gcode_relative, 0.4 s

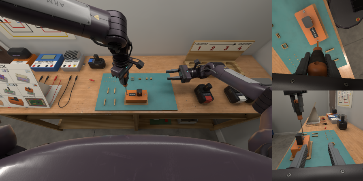R 547 -213 1038, 0 99 -11, 100 0 0, 46. L 454 59 1105, 0 0 -100, -87 50 0, 33. Base. Head 0 58. Camera 125 -2 1529, 53 0 -85, 0 -100 0

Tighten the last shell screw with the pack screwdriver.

T2 G91 G1 X-0.5 Y0.6 Z4.4 A0.0 B0.1 C3.9 S24.0
